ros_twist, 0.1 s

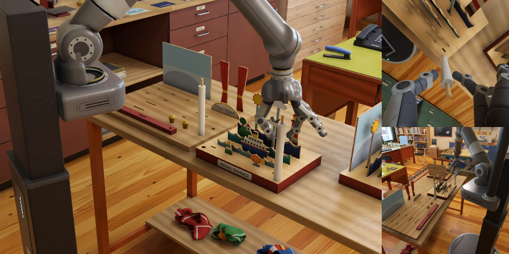R 537 -325 200, 5 -3 -100, 88 -48 6, 33, tips 0 -29 175, 30 117 163, 0 27 178, -30 117 163. Base. Camera -412 -1423 917, 45 77 -44, 86 -50 0

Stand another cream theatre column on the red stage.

twist: {linear: {x: 0.004, y: 0.003, z: 0.044}, angular: {x: 0.00, y: 0.00, z: 0.00}}
gripper: {position: 0.033}
thumb: {thumb_x: 0.000, thumb_y: 0.000, thumb_z: 0.000}
index: {index_x: 0.000, index_y: 0.000, index_z: 0.000}
middle: {middle_x: 0.000, middle_y: 0.000, middle_z: 0.000}
ring: {ring_x: 0.000, ring_y: 0.000, ring_z: 0.000}
cmd_vel: {linear: {x: 0.000, y: 0.000}, angular: {z: 0.00}}
